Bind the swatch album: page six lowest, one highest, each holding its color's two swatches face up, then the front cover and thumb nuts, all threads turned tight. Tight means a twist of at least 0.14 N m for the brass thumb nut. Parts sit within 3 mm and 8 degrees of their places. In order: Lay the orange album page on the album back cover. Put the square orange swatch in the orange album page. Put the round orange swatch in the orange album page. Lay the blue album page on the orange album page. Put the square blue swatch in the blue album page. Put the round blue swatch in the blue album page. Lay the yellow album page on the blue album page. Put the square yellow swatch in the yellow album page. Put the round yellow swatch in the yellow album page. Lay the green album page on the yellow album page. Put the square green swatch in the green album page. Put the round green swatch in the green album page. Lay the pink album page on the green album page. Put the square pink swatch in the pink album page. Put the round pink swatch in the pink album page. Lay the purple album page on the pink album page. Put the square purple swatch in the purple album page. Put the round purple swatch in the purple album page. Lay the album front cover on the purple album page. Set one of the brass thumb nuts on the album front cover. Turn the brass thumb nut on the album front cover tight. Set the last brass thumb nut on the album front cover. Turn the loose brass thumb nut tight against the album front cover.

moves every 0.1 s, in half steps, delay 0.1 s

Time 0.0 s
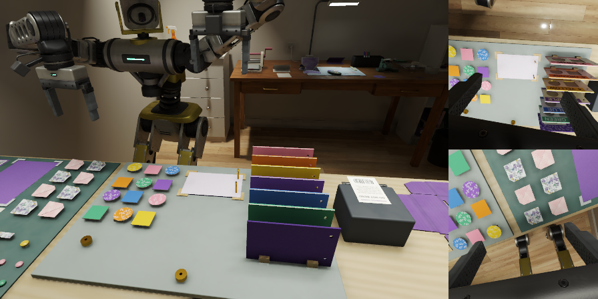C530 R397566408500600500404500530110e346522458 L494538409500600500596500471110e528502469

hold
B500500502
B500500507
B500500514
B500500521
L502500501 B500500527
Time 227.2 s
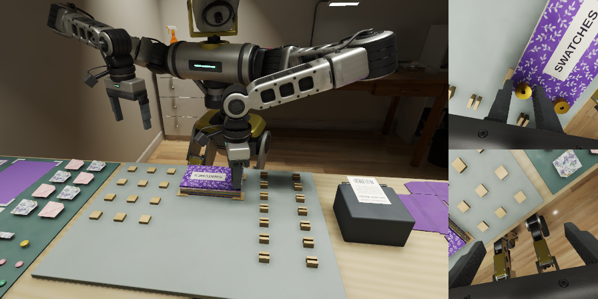C530 R429576420500600500415500553110e375511467 L503603383500600500470500595029e571526387

L500500500500392500500
L500500500500392500500
L500500500500392500500e497492501
L500500500500392500500
L500500500500392500500
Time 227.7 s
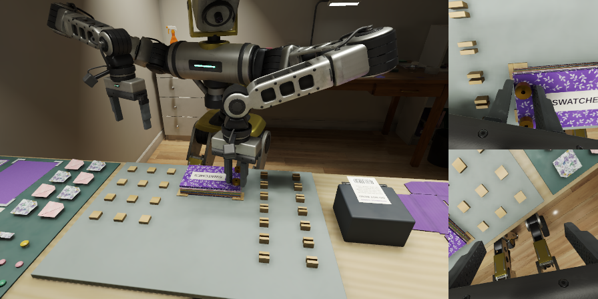C530 R429576420500600500415500553110e375510467 L503603383500600500401500513029e571525387

L500500500500390500500e497492501
L500500500501390498500
L500500500501392498500
L500500500500392500500e497494501
L500500500500392500500
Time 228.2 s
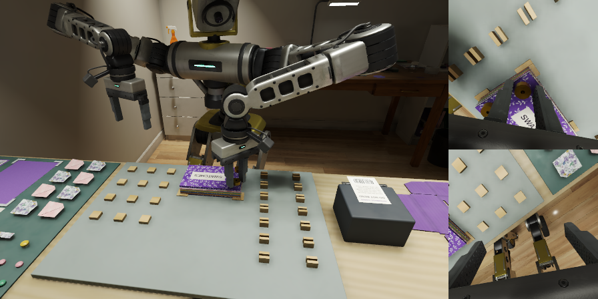C530 R429576420500600500415500553110e375510467 L503603383500600500431500428029e570523387

L500500500500400500480
L500500500500438500500
L500500500500488500500
L500500500500546500500e497494501
L500500500500588500500
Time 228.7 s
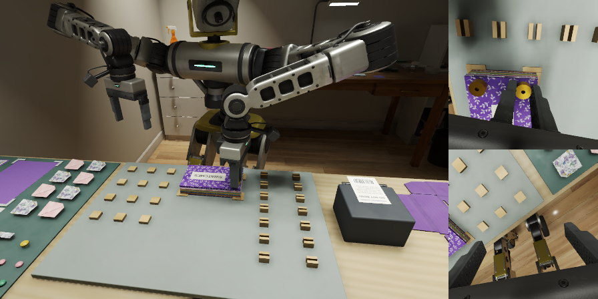C530 R429576420500600500415500553110e375511467 L503603383500600500449500414020e570523388

L500500500500606500500
L500500500500608500500
L500500500500608500500e503504499
L500500500500608500500
L500500500500610500500
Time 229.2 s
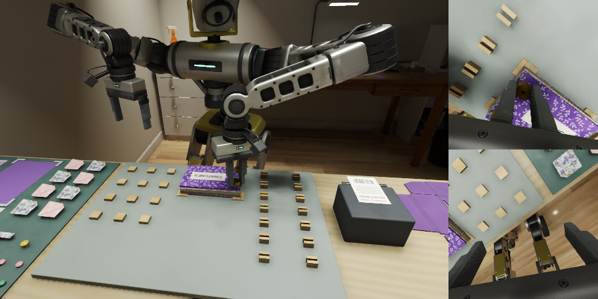C530 R429576420500600500415500553110e375510467 L503603383500600500401500489020e571524387

L500500500500610500500e500504500
L500500500500608500500
L500500500500608500500
L500500500500610500500e504502500
L500500500500610500500
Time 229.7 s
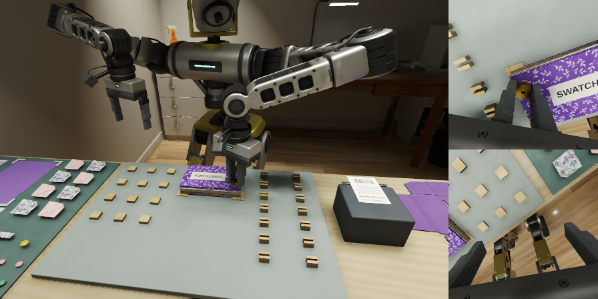C530 R429576420500600500415500553110e375511467 L503603383500600500449500586020e571526387

L500500500500608500500
L500500500500608500500e500502500
L500500500500608500500
L500500500500608500500
L500500500500610500500e500502500
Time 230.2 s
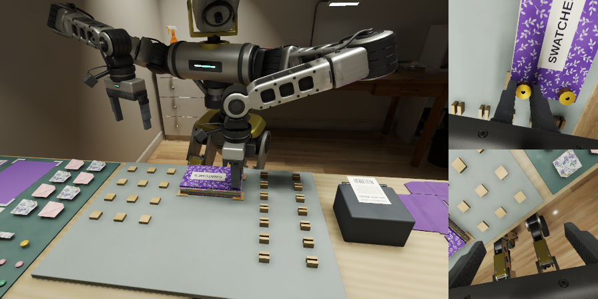C530 R429576420500600500415500553110e375511467 L503603383500600500547500588020e572527387

L500500500500610500500
L500500500500608500500
L500500500500608500500e498502499
L500500500500608500500
L500500500500610500500
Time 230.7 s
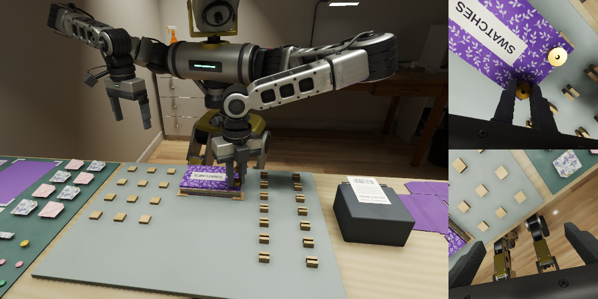C530 R429576420500600500415500553110e375510467 L503603383500600500599500515020e572528387

L500500500500610500500e500502500
L500500500500608500500
L500500500500608500500
L500500500500608500500e500502500
L500500500500608500500
